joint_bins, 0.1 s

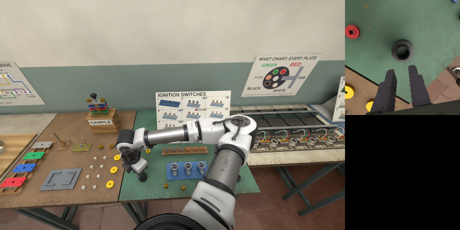R joints 43 91 -102 132 -98 81 -50, 563 137 76, 0 0 -100, -64 -77 -1, 19. Torso joints 685. Base. Camera 253 -5 685, 75 -3 -66, -5 -100 0

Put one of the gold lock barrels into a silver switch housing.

128 128 128 128 128 128 128 45 128 124 116 128
